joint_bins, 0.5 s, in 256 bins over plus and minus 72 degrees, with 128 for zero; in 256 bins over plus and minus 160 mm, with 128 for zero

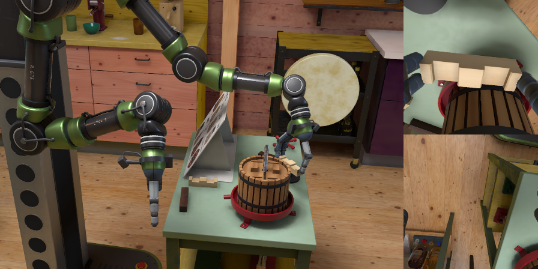R joints 3 -20 133 -38 -98 -118, 338 -299 188, 0 0 -100, -26 97 0, 126, tips 0 -75 146, 12 74 147, -12 74 147. L joints -4 35 53 36 -69 130, 683 101 123, -14 -10 -98, 64 -77 -1, 92, tips 0 54 145, 12 -54 147, -12 -55 147. Torso joints 630. Base. Camera 606 -1233 856, -14 89 -44, 99 17 2

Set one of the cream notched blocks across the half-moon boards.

128 128 128 128 128 128 255 128 128 128 128 128 128 128 128 128 125 152 101 126 80 61 155 128 128 128 128 128 128 128 128 128 128 128 128 128
